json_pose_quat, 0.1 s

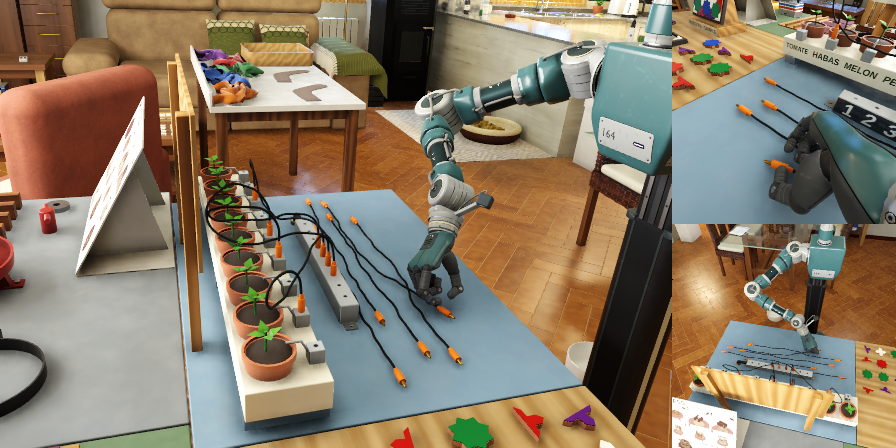R 465 41 823, -15 49 -86, 96 29 0, 10, tips 18 30 106, 17 65 108, 6 43 74, -10 40 66, -21 39 60. Base. Camera 998 841 1414, -32 -85 -42, -94 33 5
{"arm": {"position": [0.465, 0.041, 0.823], "rotation": [0.217, -0.574, -0.774, -0.158], "gripper": 0.010, "thumb": [0.018, 0.030, 0.106], "index": [0.017, 0.065, 0.108], "middle": [0.006, 0.043, 0.074], "ring": [-0.010, 0.040, 0.066], "little": [-0.021, 0.039, 0.060]}, "base": [0.000, 0.000, 0.000]}

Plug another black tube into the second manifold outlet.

{"arm": {"position": [0.464, 0.040, 0.815], "rotation": [0.216, -0.574, -0.774, -0.158], "thumb": [0.018, 0.029, 0.106], "middle": [0.006, 0.044, 0.074], "little": [-0.021, 0.039, 0.059]}}
